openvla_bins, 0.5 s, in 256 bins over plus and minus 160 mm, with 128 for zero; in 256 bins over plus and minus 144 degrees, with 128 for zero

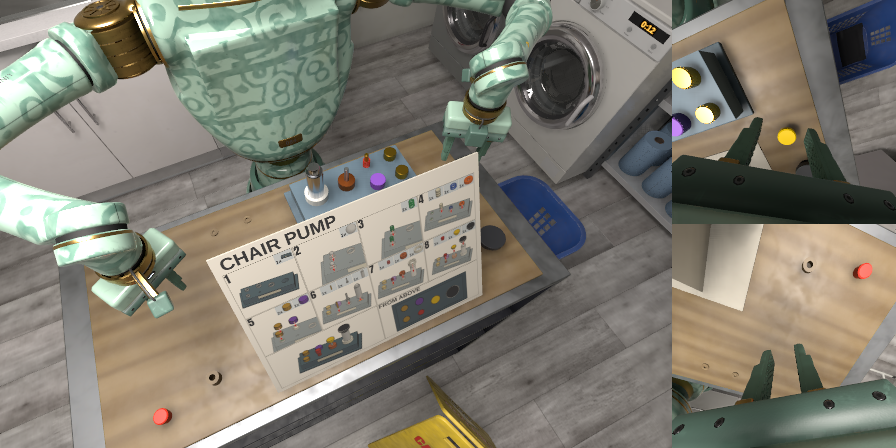R -271 112 604, 3 48 87, -54 74 -39, 27. L 259 -142 768, 1 49 87, 99 13 -9, 54. Base. Camera 729, -3 -48 -87

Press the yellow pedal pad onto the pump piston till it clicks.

128 128 128 128 128 128 62 136 185 143 128 121 115 125 128 128 128
